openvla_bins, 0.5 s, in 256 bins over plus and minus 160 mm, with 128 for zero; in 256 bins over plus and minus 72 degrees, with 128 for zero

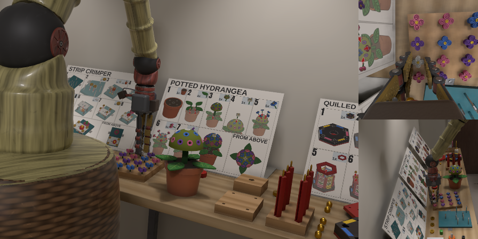R -126 91 1353, -9 98 19, -31 15 -94, 23. Base. Camera 412, 8 -98 -19

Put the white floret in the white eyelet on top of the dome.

131 110 123 128 128 128 40 128 128 128
